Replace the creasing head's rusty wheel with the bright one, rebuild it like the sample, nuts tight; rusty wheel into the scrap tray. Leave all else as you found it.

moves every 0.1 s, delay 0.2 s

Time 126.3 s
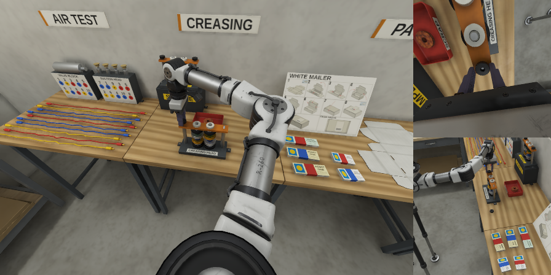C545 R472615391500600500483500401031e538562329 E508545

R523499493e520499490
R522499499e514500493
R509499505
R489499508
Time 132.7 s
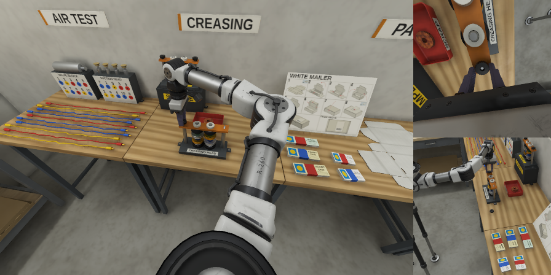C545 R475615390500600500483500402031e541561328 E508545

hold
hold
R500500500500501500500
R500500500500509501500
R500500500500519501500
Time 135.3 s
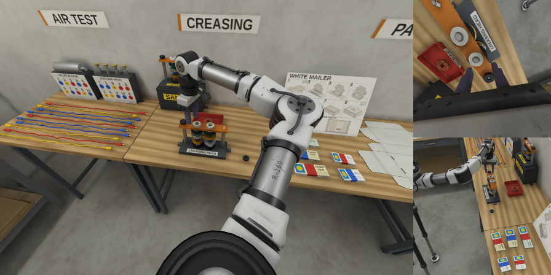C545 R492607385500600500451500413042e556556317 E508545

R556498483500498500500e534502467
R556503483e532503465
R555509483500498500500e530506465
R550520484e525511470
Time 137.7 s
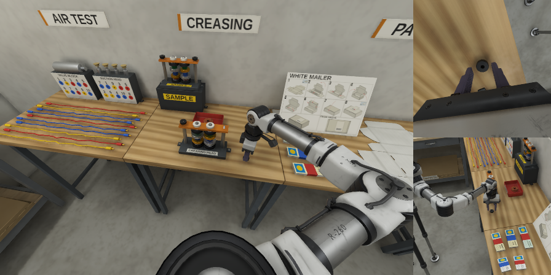C545 R548649366500600500458500409042e585580284 E508545

hold
hold
R500500500500500500460
R500500500500500500460
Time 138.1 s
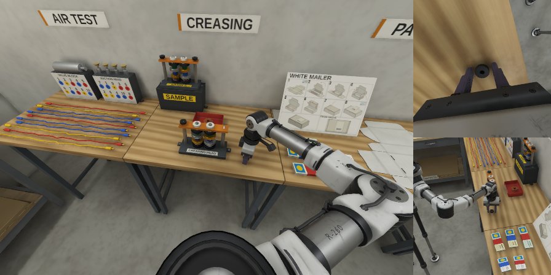C545 R548652366500600500458500409042e585581284 E508545

R500500500500500500460
hold
R500500500500500500462
hold
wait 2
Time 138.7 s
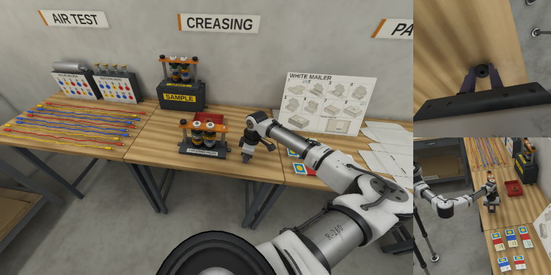C545 R548652366500600500458500409027e585581284 E508545

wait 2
R500491500e501492499
R499481501e500487499
R495467503500498500500e498480503
R489458505500496500500
R484452508500495500500
R482452510500494500500
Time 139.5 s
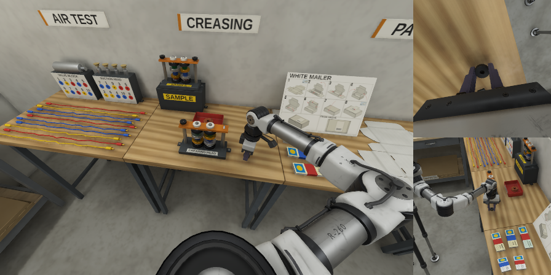C545 R547642367500600500460501408027e584574285 E508545

R481452510499493500500e490475514
R480453511499492500500e488475516
R475457513500491500500e485478520
R469464516500491500500e482483523
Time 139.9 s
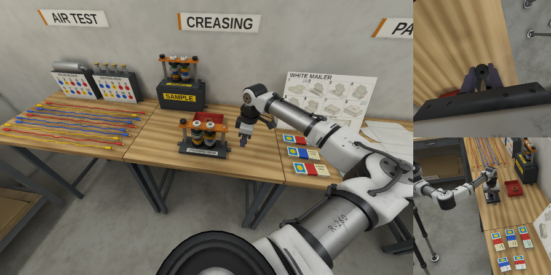C545 R539623370500600500468500405027e580565291 E508545

R463475519500492500500e478487528
R461487521500494500500e476493530
R467497517500496500500
R477501512500497500500
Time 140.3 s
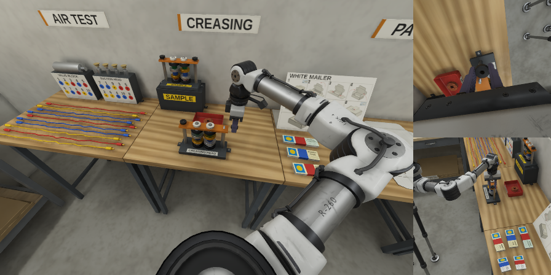C545 R526610377500600500480500402027e572560302 E508545

R489502506
R496501502
hold
R500500500
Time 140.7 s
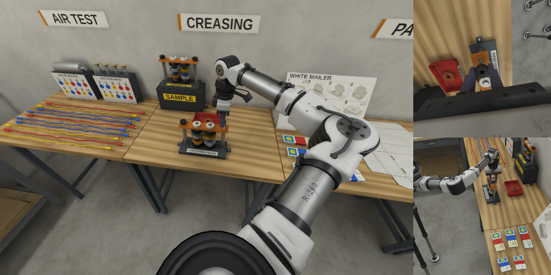C545 R518610382500600500483500401027e568560307 E508545

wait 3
R501501500
R503502500
R505502500
R506502499
R505503499
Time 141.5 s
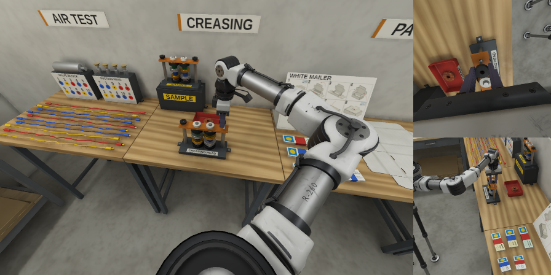C545 R519611382500600500483500401027e568560307 E508545

R504504500
R502505500
R501505500
R500506500
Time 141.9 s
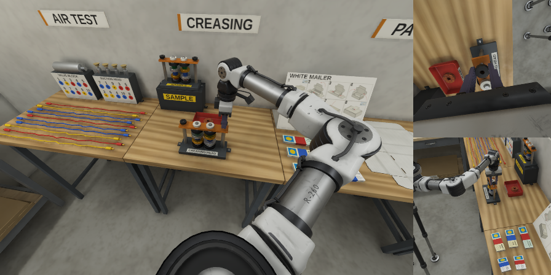C545 R521612382500600500483500401027e569561306 E508545

R500506500
R500505500
R500503500
hold
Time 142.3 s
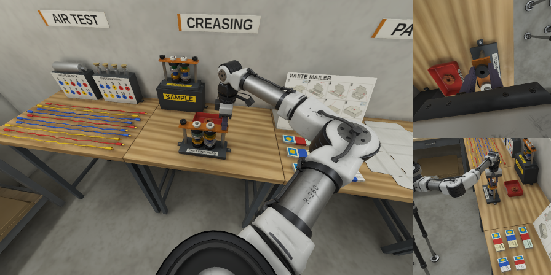C545 R521614382500600500483500401027e570563306 E508545

hold
R500500500500500500510
R498500500500500500504
R492500499
R489500497e497495502
R499500495
R516499495
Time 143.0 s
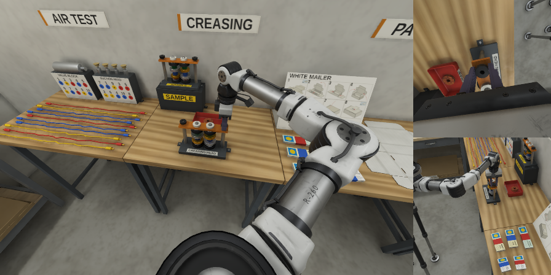C545 R520614382500600500483500401031e569562307 E508545

R519499499
R510499505
R491500508
R477501507
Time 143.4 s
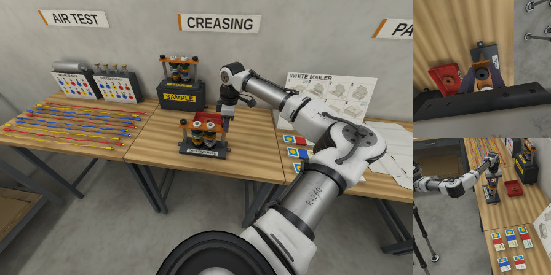C545 R524614381500600500483500401031e571563305 E508545

R478501501
R491501495e501497498
R510500492e509497489
R524499493e513498484
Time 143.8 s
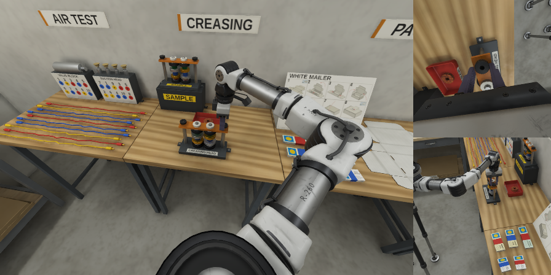C545 R517615382500600500484500401031e568562308 E508545

R522499499
R509499505
R489499509
R477501507
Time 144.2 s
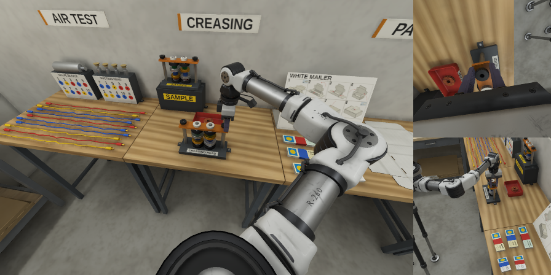C545 R524614381500600500483500401031e570562305 E508545

R479501501
R492500494
R511500491e509497489
R523499494
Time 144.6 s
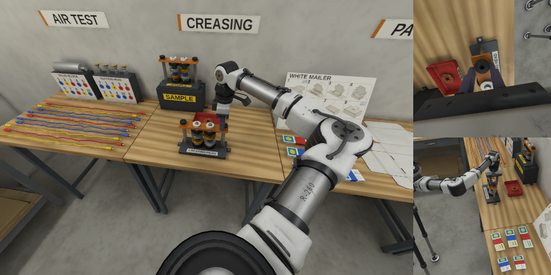C545 R517615382500600500483500401031e568563308 E508545

R522499499
R509499505
R490500509
R476501507
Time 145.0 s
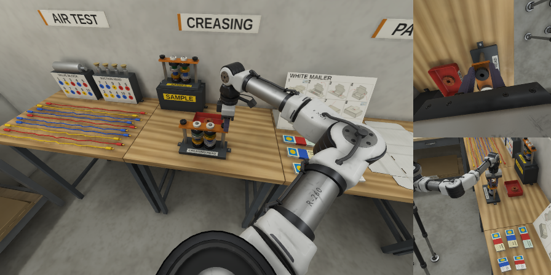C545 R524614381500600500483500401031e571563305 E508545

R479501501
R491501495e501497498
R511500491e509497489
R523499493e512498485
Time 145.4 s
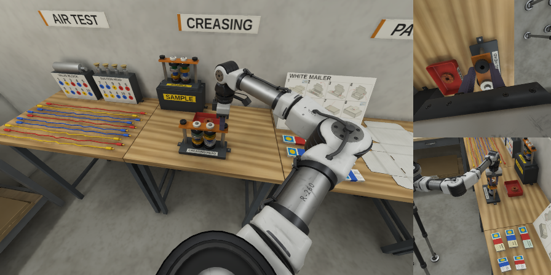C545 R517615382500600500483500401031e568563308 E508545

R522499499
R509499505
R490499509
R476501507
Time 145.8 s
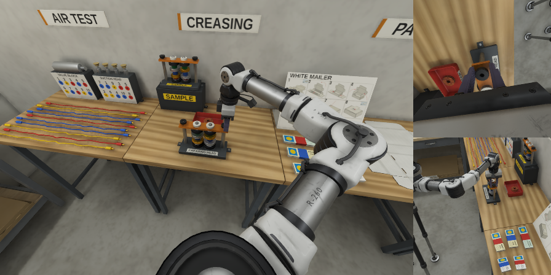C545 R524614381500600500483500401031e571562305 E508545

R479501501
R491501495
R511500491e509497489
R523499493e512499486
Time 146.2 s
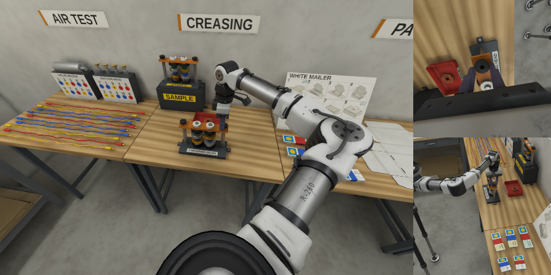C545 R518614382500600500483500401031e568562308 E508545

R522499499e508498490
R509499505e500500500
R490499509e491499510
R476501507
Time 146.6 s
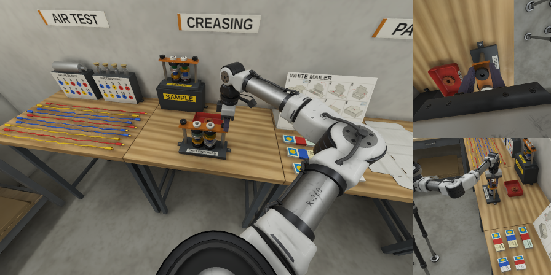C545 R524614381500600500483500401031e571562305 E508545

R478501501
R492500495
R511500492
R523499493
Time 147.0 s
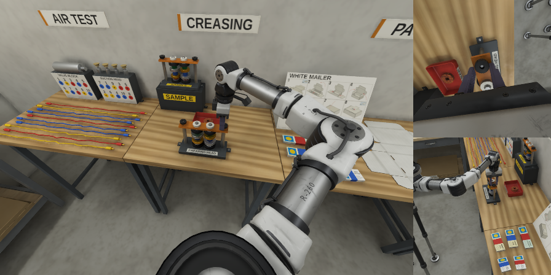C545 R517614382500600500483500401031e568562308 E508545

R522499499
R509499505e499498501
R490500508e491497510
R477501507e488497513
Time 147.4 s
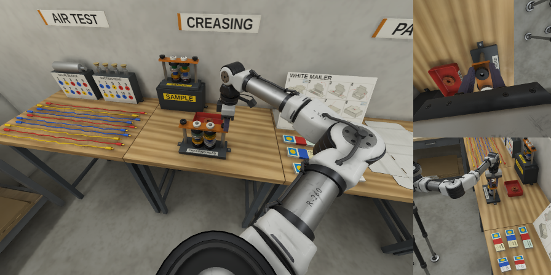C545 R524614381500600500483500401031e571563305 E508545

R485500503
R502500498
R509500497
R505500498
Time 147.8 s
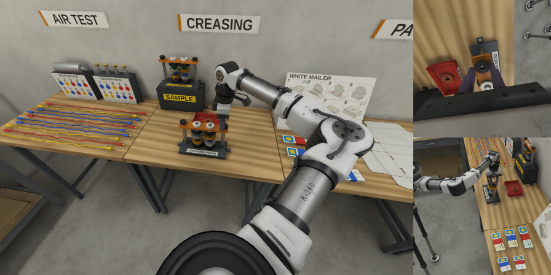C545 R519615382500600499483500401032e569562307 E508545

hold
hold
R493500498
R489500496
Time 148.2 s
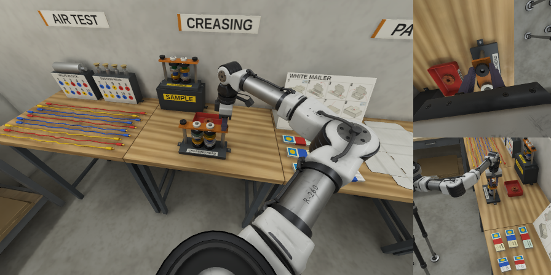C545 R521615382500600500483500401031e570562306 E508545

R502500495
R518500495
R521500499
R509500505
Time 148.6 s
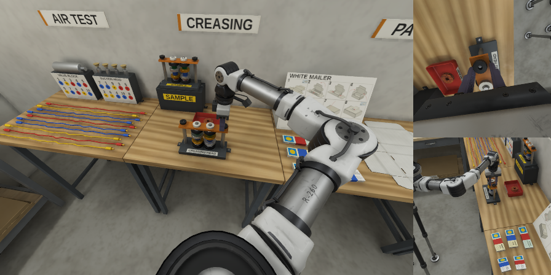C545 R520614381500600501483501401033e571563305 E508545

R490500509e491496509
R477500507
R479500501
R491500495
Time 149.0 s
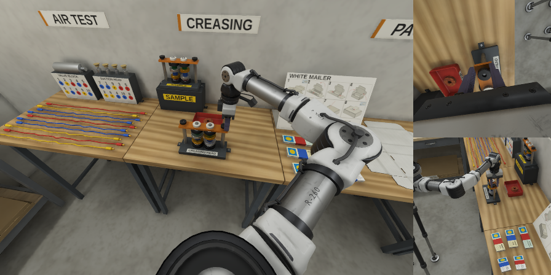C545 R521614383500600499484499401033e568562308 E508545

R510500492
R523499493
R523499499
R510499505
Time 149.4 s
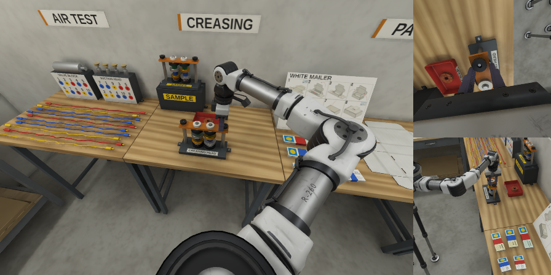C545 R520615381500600500483500401033e571563305 E508545

R490500509e491498510
R476501507e488495512
R478500501
R491500495
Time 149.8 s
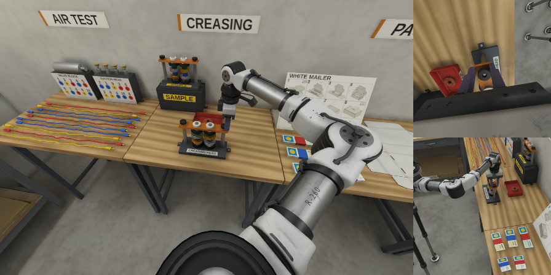C545 R521614383500600499484499401033e568562308 E508545

R511500492
R524500494
R522500499
R510500505
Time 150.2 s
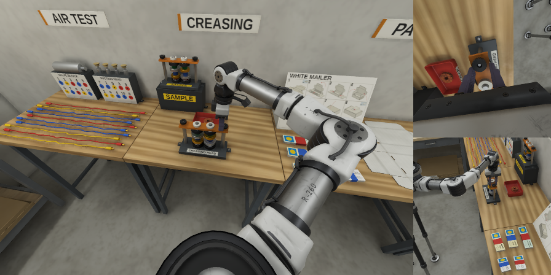C545 R520614381500600500484500401033e571562305 E508545

R490500508
R477500507e488498513
R477500501e492496508
R489500495e500496499
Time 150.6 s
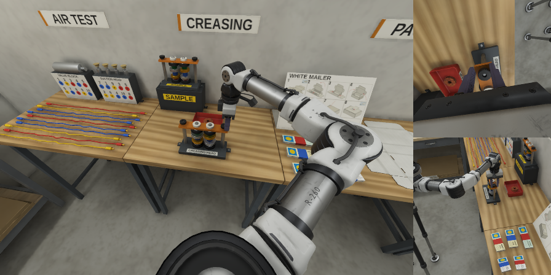C545 R522614382500600499483499401033e568563308 E508545

R508500492
R523500494
R526500499
R513499505
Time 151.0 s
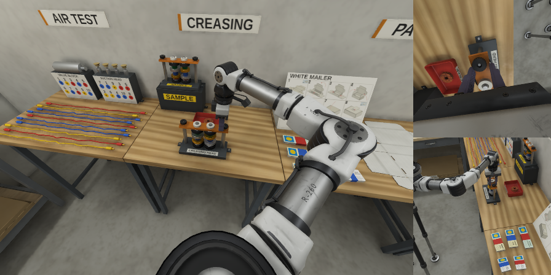C545 R519614381500600501484501401033e571563305 E508545

R490500509
R477501507e488498513
R481501503e494497506
R497501499501501500467
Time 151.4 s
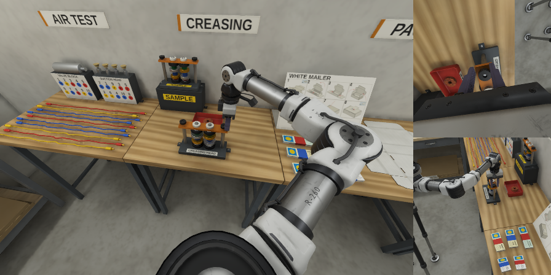C545 R522614382501600499483499401033e568563308 E508545

R505500497
R504500498
hold
R502500500500501500500
